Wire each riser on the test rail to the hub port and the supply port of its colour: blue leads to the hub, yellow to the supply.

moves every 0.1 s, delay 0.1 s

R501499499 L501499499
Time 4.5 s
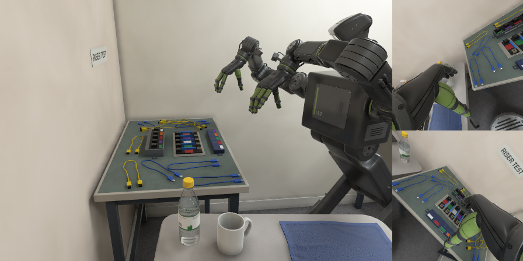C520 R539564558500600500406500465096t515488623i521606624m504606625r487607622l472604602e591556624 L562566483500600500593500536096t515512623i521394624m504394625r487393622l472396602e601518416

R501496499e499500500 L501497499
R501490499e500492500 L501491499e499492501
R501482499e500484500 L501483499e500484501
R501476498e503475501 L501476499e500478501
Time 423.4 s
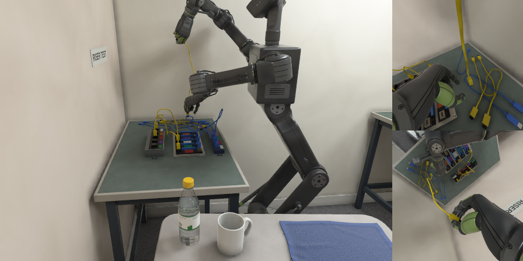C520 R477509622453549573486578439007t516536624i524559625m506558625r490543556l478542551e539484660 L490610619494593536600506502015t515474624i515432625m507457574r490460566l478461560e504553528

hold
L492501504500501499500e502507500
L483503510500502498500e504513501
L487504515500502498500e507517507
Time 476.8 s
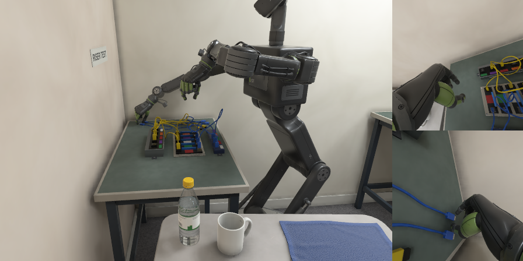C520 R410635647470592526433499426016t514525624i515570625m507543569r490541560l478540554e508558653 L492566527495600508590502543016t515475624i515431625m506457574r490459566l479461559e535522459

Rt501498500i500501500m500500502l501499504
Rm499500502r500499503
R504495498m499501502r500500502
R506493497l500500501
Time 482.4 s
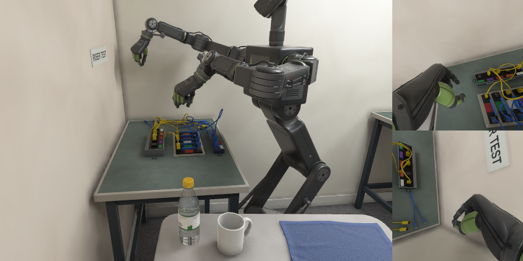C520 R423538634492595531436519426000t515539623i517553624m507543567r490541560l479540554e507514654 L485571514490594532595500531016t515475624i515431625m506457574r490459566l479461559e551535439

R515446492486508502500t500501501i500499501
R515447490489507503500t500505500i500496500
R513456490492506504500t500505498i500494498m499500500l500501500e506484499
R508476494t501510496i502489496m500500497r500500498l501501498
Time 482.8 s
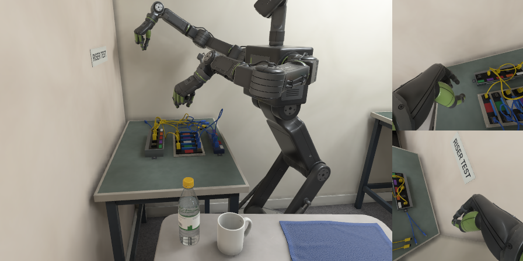C520 R428516630490599514428503431000t515541625i516552626m506543574r490540566l478539560e510508654 L485571514490594532595500531016t515475624i515431625m506457574r490459566l479461559e551535439

Rt501509497i502490497r500500497l501501497
Rt500505499i500496499m500500497r500500497
R501499499i500496499m500500497r500500497l500500498
Rm500500497l500500498 B495505500
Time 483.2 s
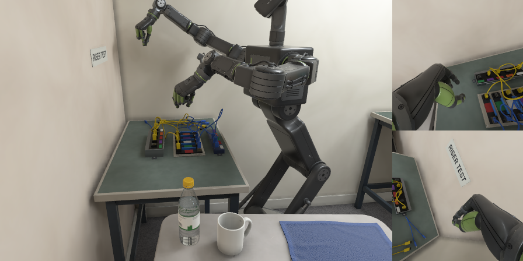C520 R428515630490599513427502432000t515540625i517551625m506543570r490540562l479540557e510507654 L485572514490594532595500531016t515475624i515431625m506457574r490459566l479461559e551535439

Rt501505498r500501498 B488511500
Ri501496499r500501499 B486513499
Rt500505498 B491508499
hold
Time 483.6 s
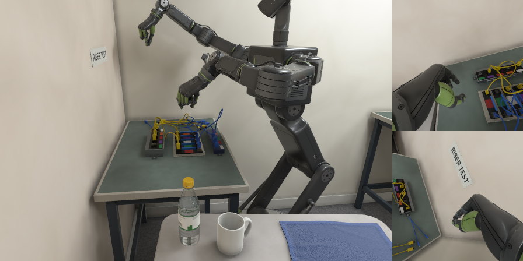C520 R436513626489598514427502432000t515540624i517551626m506543568r490541561l479540555e517507652 L492571511489594532595500531016t515475624i515431625m506457574r490459566l479461559e557535436

hold
hold
hold
hold
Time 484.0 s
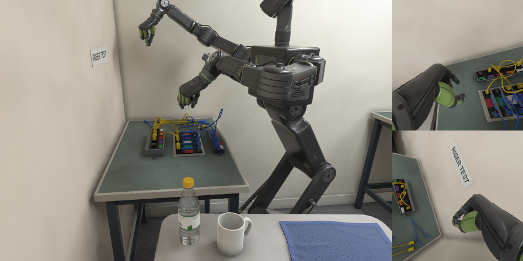C520 R433516628491599513427502432000t515540624i517551626m506543568r490541561l479540555e516507651 L489572512490594532595499531016t515475624i515431625m506457574r490459566l479461559e556535437

R508494498
hold
Ri501497498
hold
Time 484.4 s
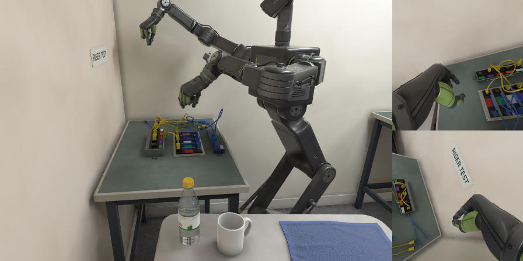C520 R435514627490599514427502432000t515540624i517551625m506543568r490541561l479540555e516507652 L491571512489594532595500531016t515475624i515431625m506457574r490459566l479461559e556535437

R500500500t500504498
Rt500500499i499506502m500500503 L501499499
R503497499t500485502i499523504m499501519r500500501
Rt499465503i501541503m498517544r500500502l500500501
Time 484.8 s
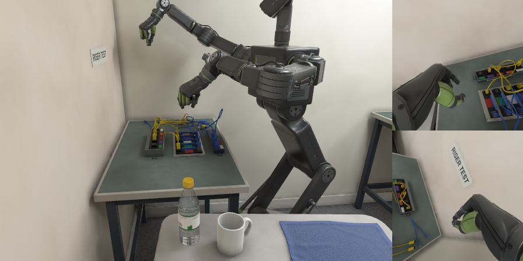C520 R434515627490599513427502432000t515536625i517557627m506542575r490541561l479540555e516507652 L490571512490594532595500531016t515475624i515431625m506457574r490459566l479461559e556535437

Rt500456500i505544499m499550551l500500502
Rt501466496i506535495m501560533r500500502
Rt501480495i505518495m502544510r500500502l500500502
Ri503509497m501519500
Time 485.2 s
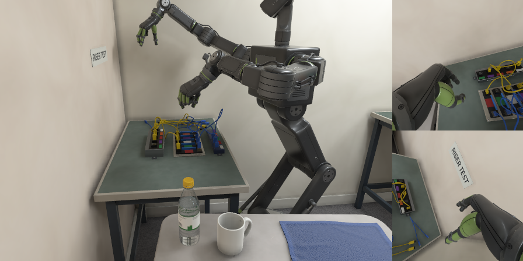C520 R434515627490599514427502432095t515491624i523601626m506600626r490541563l478540557e516507652 L490571512490594532595500531016t515475624i515431625m506457574r490459566l479461559e556535437

Rt500496499r499500502l500500502
Rm500502500
hold
Rt500506502i500499500m500498500r500499501l501499501
R495506498500501501500t500513502i500490500m500488500
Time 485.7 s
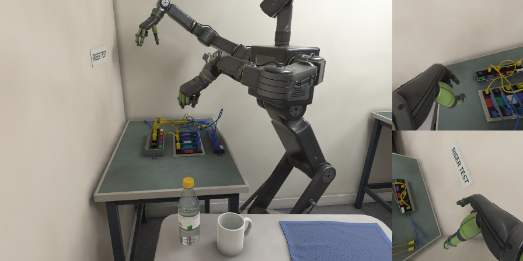C520 R434515627490599514427502432096t515488623i524601626m506606626r490541566l478539560e516507652 L490571512490594532595500531016t515475624i515431625m506457574r490459566l479461559e556535437

R486515495501502501500
R479527497502503501500t500512500i500494499m500489500
R476537500503503502500t500509500i500492499m500489500
R478544506502504502500t500510500i500490500m500488500
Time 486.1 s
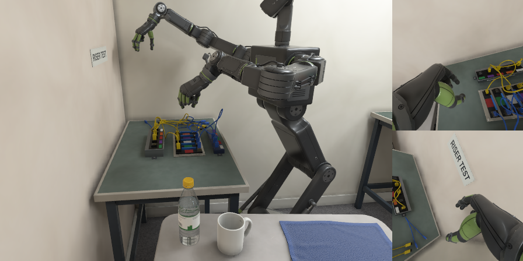C520 R426526627489598517424503435071t515504625i524590626m506590626r490540566l479539560e513511650 L490571512490594532595500531016t515475624i515431625m506457574r490459566l479461559e556535437

R481546510502504502500t500511500i500489500m500488500 L502499500
R485546513502504502500t500510500i500488500m500488500e500517506
R487546513503504502500t500509500i500488500m500488500
R489545514503504502500t500509500i500493500m500494500
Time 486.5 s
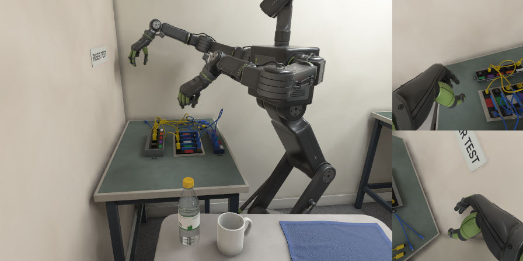C520 R418546632488597521421503439043t515516625i524574626m506574626r490540566l479539560e512519653 L490571512490594532595500531016t515475624i515431625m506457574r490459566l479461559e556535437

R490546515503504502500t500509500i500494500m500494500
R491546516502504503500t500504499i500496499m500496499l500500499
R493547517502504503500i500498500m500498500
R495547518503503502500t501507498i500496499m500497499
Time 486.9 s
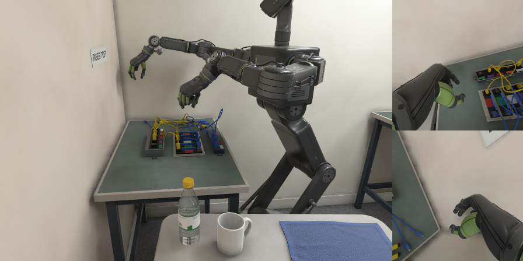C520 R413567640486596525417503444030t515524624i524568625m506569625r490540566l479539559e513527655 L490571512490594532595500531016t515475624i515431625m506457574r490459566l479461559e556535437

R496546518503503502500t500499500i500500501m501500500e500515501
R497547518503504502500t500504499i500497499m500497499e499514500
R498547518502504502500t500499501i500502500m500501500
R500547518502504502500
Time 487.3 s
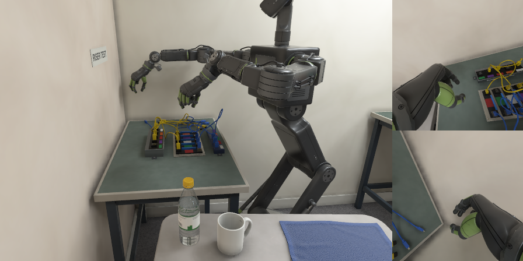C520 R411588648485594529415503448025t515527623i524566625m506567625r490540566l479539559e513534656 L490571512490594532595500531016t515475624i515431625m506457574r490459566l479461559e556534437

R502547518503504502500
R505546517503504502500t500499500
R508547516503504502500
R510543513502504502500
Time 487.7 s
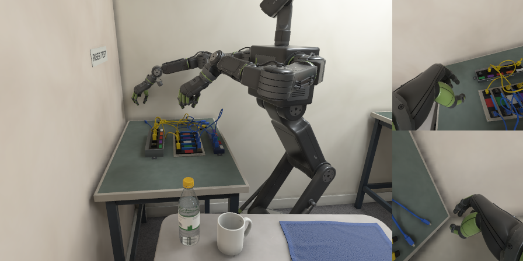C520 R413609656485593534412503453028t515525624i524568625m506568625r490540566l479539559e513543655 L490571512490594532595500531016t515475624i515431625m506457574r490459566l479461559e556535437

R513537510502503502500e502511501
R514527506502502501500
R513516502501501501500
R510508500
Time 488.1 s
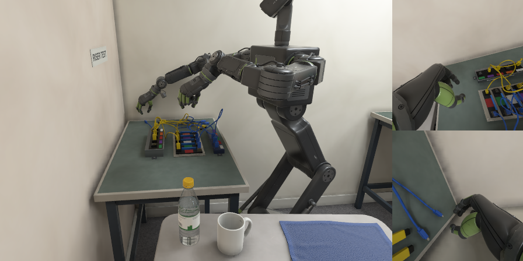C520 R417622659484592536410502456028t515525624i524568625m506568625r490540566l479539559e515546657 L490571512490594532595500531016t515475624i515431625m506457574r490459566l479461559e556535437

R506503500
hold
hold
hold
R500502491498499498500t500501500i500499500m500499500
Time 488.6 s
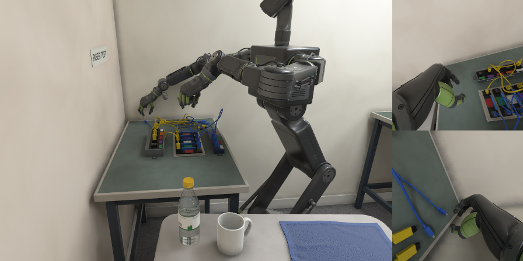C520 R418624659484592536410502456028t515525624i524568625m506568625r490540566l479539559e516546658 L490571512490594532595500531016t515475624i515431625m506457574r490459566l479461559e556535437

R499507484496497497500t500504500
R499510481496496496500t500500501i500501500m500501500
R499511483496497497500t500506499i500497500m500497500r500500499
R500513489497498498500t500499500i500499500m500500501r501500500
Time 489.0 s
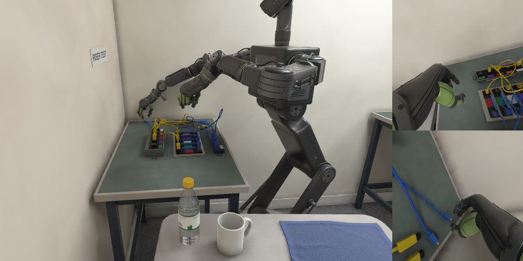C520 R418627653487594531412504452026t515527625i524568625m506568625r490540566l479539559e513550653 L490571512490594532595500531016t515475624i515431625m506457574r490459566l479461559e556535437

R501514497
R502511500m500501500r500500501
R502507500l500500501
hold
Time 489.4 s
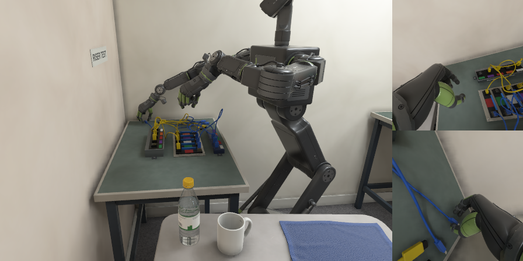C520 R417633652488595529413504451026t515527624i524567625m506567625r490540566l479539559e512554650 L490571512490594532595500531016t515475624i515431625m506457574r490459566l479461559e556534437

hold
R501498499
Rt500505500i500496500m500495500
hold
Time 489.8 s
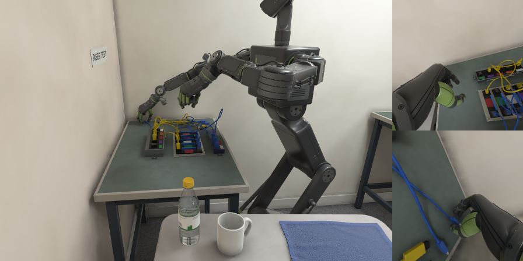C520 R417634651488595529413504451025t515526624i524567625m506567625r490540566l478539560e512554650 L490571512490594532595500531016t515475624i515431625m506457574r490459566l479461559e556534437

Rt500505500i500496500m500495500
Rt500504500i500496500m500495500
Rt500504500i500496500m500495500
Rt500504500i500495500m500495500
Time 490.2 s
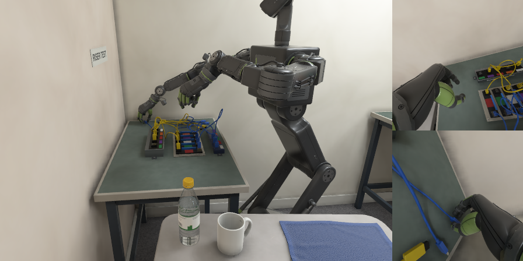C520 R417634651488595529413504451013t515533624i524561625m506560625r490540566l478539560e512554650 L490571512490594532595500531016t515475624i515431625m506457574r490459566l479461559e556534437

Rt500504500i500495500m500495500
Rt500505500i500495500m500495500
Rt499500500i500495500m500500499
Rt500507498i499498499m500497498r500500499l501501499
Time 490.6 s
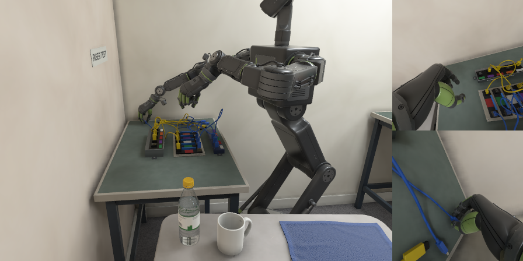C520 R417634651488595529413504451006t515535625i524556626m506556626r490540566l478539560e512554650 L490571512490594532595500531016t515475624i515431625m506457574r490459566l479461559e556535437

Rt501514495i498496498m499494497r500500497l501500497
Rt502519493i498494497m499491496l501500497
Rr500500497l501500497
Ri499491497m500491496r500500497l501500497
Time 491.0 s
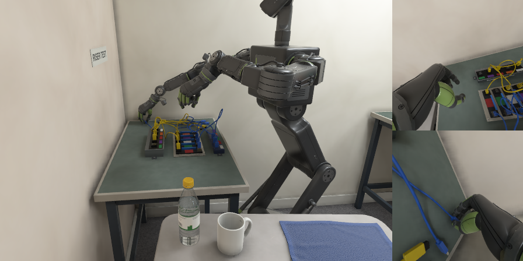C520 R417634652488595529413504451004t515537624i523556625m506556625r490540564l479539557e512554650 L490571512490594532595500531016t515475624i515431625m506457574r490459566l479461559e556535437

Rr500500497
Rr500500497l500500498
hold
R502490497504500499500r500501497l500501498 L502499498
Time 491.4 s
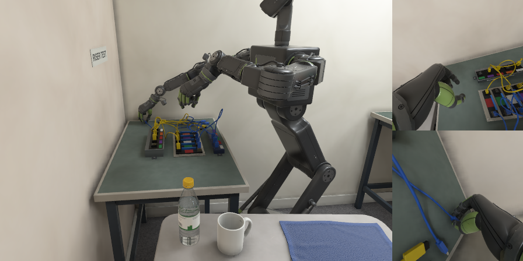C520 R417634652488595529413504451004t515537624i524556626m507556625r490540560l479539554e512554650 L490571512490594532595500531016t515475624i515431625m506457574r490459566l479461559e556535437

R503475495509500498500 L503498495
R503463494512500497500 L504498490
R503459493514500496500r499501498l500501499e495471501 L506497485
R503457493515500496500e494472498 L507497482
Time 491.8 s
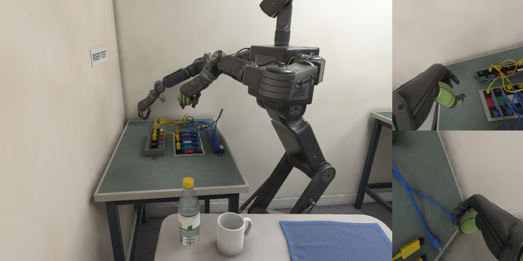C520 R418623650491591542413513452004t515537624i524556626m507556625r490541558l479540552e511543652 L491571509490594532595500531016t515475624i515431625m506457574r490459566l479461559e560535434

R503456493515499496500 L508496479
R503454493514500495500t502517494r500502499l500501499 L508496477
R503451492513500495500 L508496477
R503448492511500495500 L508497478
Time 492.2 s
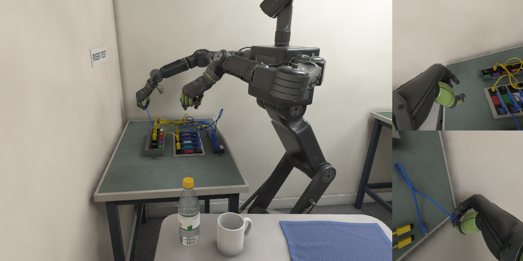C520 R418604649496580560415529456004t515537624i524556626m507556625r490542556l478542551e510534651 L494570500490594532595500531016t515475624i515431625m506457574r490459566l479461559e568535429

R504447493509500495500e494478491 L507497480
R505446495505501495500e496477492 L506497484
R505445497499502496500e499480495 L504498489
R505444499493502496500e502482497 L503499493
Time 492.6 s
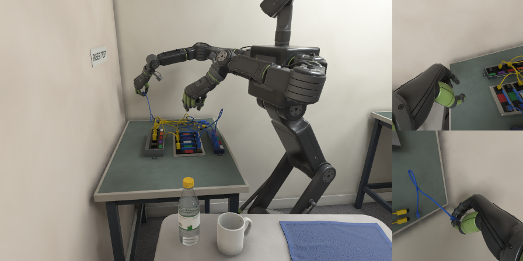C520 R420581647502574568416538461004t516537624i524556626m507556625r490543556l478542551e509524650 L496569493490594532595500531016t515475624i515431625m506457574r490459566l479461559e574534426

R507444501488503497500e502481498
R508444501484504499500
R510445500481504500500
R511445499479504501500
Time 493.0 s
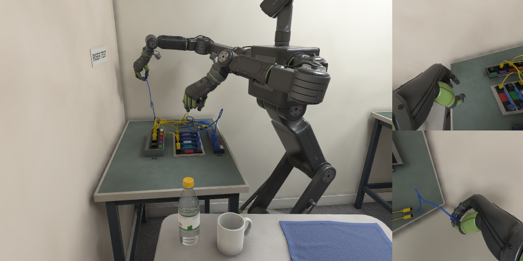C520 R423558646507585552415533458004t516537624i524556626m507556625r490543556l478542551e511517651 L496569491490594532595500531016t515475624i515431625m506457574r490459566l479461559e575535426

R512445496479504502500
R513445493481504504500
R514445491485503505500
R515445489488503506500e508484502
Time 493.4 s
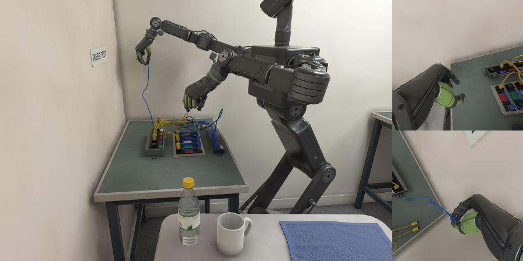C520 R427536644505597524412516455004t516537624i524556626m507556625r490543556l478542551e515512652 L496569491490594532595500531016t515475624i515431625m506457574r490459566l479461559e575535426

R515447487490503507500e510483503
R515449487492503508500
R515451487495502508500
R514454487496502508500
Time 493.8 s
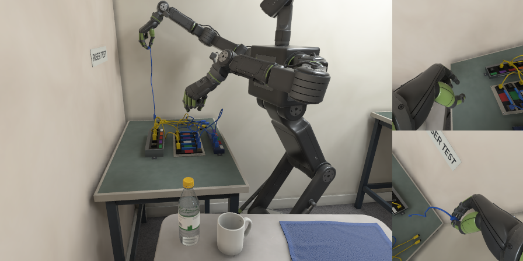C520 R432514638495599510409500458004t516537624i524556626m507556625r490543556l478542551e519505654 L496569491490594532595500531016t515475624i515431625m506457574r490459566l479461559e575534426

R513456486497502508500
R512459487498502507500
R512461487499501507500e505484494
R512464488499501507500e506484495
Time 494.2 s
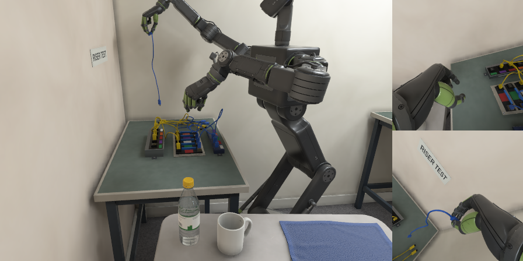C520 R437496632484598507409488461004t516537624i524556626m507556625r490543556l478542551e521500652 L496569491490594532595500531016t515475624i515431625m506457574r490459566l479461559e575534426

R512465489499502506500
R514473480499501505500
R518487463
R522497451500500500500
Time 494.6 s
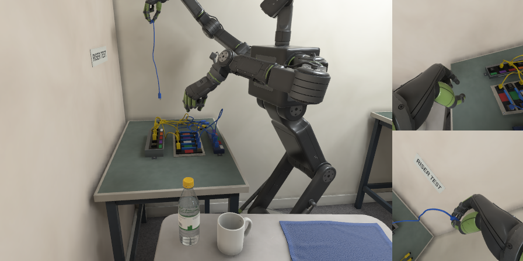C520 R442483625476597506410479462004t516537624i524556626m507556625r490543556l478542551e523496651 L496569491490594532595500531016t515475624i515431625m506457574r490459566l479461559e575534426

R523500448e500494495
R523499447e500491492
R524499448
R524499448
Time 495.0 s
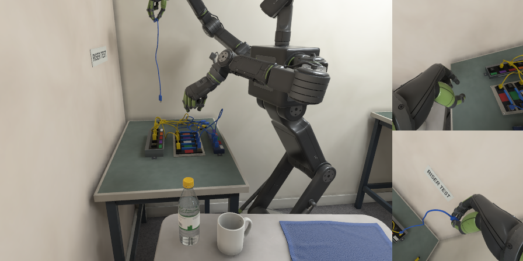C520 R450484603476597506410480463004t516537624i524556626m507556625r490543556l478542551e523493648 L496569491490594532595500531016t515475624i515431625m506457574r490459566l479461559e575535426

R523499448500500499500
R522499448e496484478
R523499448e498483477
R524499448e497484474
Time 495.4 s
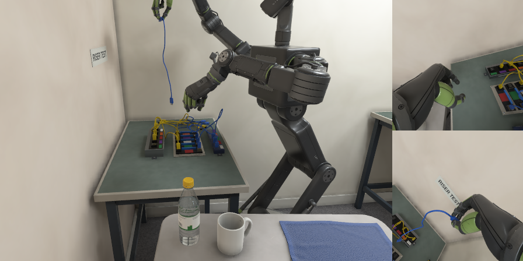C520 R460484580476597506409480463004t516537624i524556626m507556625r490543556l478542551e521487640 L496569491490594532595500531016t515475624i515431625m506457574r490459566l479461559e575534426

R523499449e497484471
R518499461
R509499481
hold
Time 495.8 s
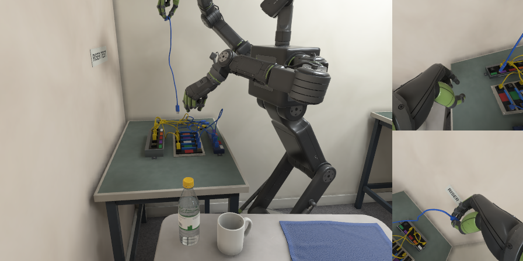C520 R468483561476597506410480463004t516537624i524556626m507556625r490543556l478542551e520482631 L497569491490594532595500531016t515475624i515431625m506457574r490459566l479461559e575534426

hold
hold
hold
hold
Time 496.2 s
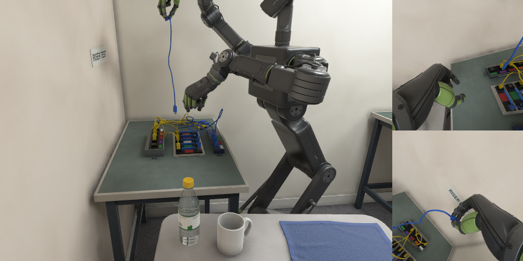C520 R467484561476597506410480463004t516537624i524556626m507556625r490543556l478542551e520482631 L496569491490594532595500531016t515475624i515431625m506457574r490459566l479461559e575534426

R501499501i498491496 L501499501
R501500502
hold
hold
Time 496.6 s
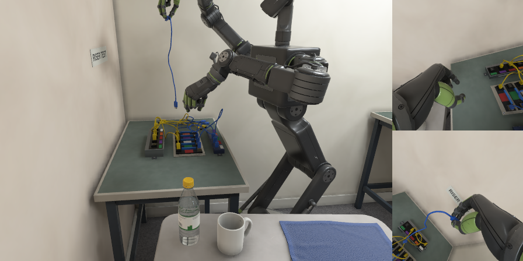C520 R467484561476597506410480462004t516537624i524556625m507556625r490543556l478542551e520482631 L496569491490594532595500531016t515475624i515431625m506457574r490459566l479461559e575534426

hold
hold
hold
hold
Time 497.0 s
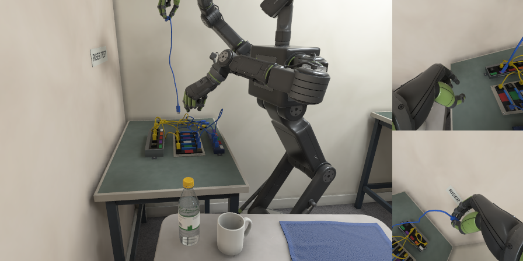C520 R467484562476597506410480462004t516537624i524556625m507556625r490543556l478542551e520482631 L496569491490594532595500531016t515475624i515431625m506457574r490459566l479461559e575534426

hold
hold
R502499500
R503499498 B500498500
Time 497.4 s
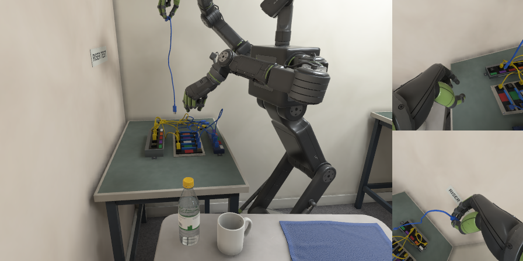C520 R467484562476597506410480463004t516537624i524556625m507556625r490543556l478542551e520482631 L496569491490594532595500531016t515475624i515431625m506457574r490459566l479461559e575534426

R504498495 B501496499
R504499494 L501499501 B501493498
R504499493 B502491497
R505500491500499500500 B502490497
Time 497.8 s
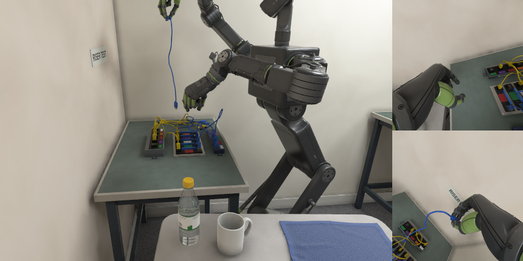C520 R468484561476597506409480463004t516537624i524556625m507556625r490543556l478542551e519481632 L495569493490594532595500531016t515475624i515431625m506457574r490459566l479461559e573534428

R507499489 B502488497
R508499485 B502487497
R509498484500499500500 B503486496
R509499484 B503485496
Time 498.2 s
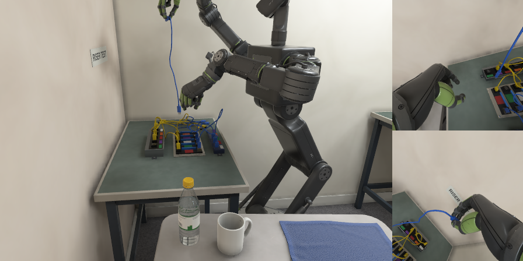C520 R468484561476597506409480463004t516537624i524556625m507556625r490543556l478542551e517479633 L492569499490594532595500530016t515475624i515431625m506457574r490459566l479461559e569534433

R508499483 B503484496
R508499484500499500500 B503484496
R508499485 B503485496
R509499485499499500500e502495489 B502486496
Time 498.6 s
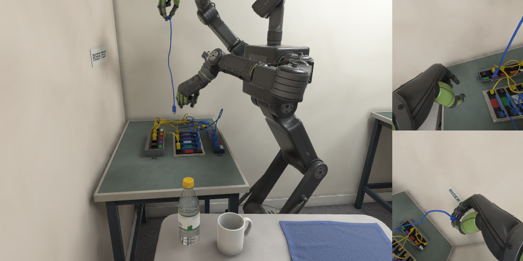C520 R467484561476597506410480463004t516537624i524556625m507556625r490543556l478542551e514478634 L488569507491594532596500529016t515475624i515431625m506457574r490459566l479461559e564534440

R509499485e503495489 B502487496
R508498486500499500500e501496489 B502488497
R506499488 B502489497
R505499491 B502491498
